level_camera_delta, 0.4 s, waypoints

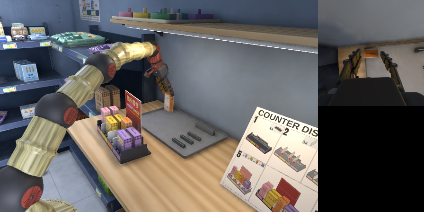R 60 434 1232, 35 91 24, 56 0 -83, 65. Base. Camera 565, 1 39 92, 100 -2 0

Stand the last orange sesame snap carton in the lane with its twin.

R500500500499500501478 B500500500
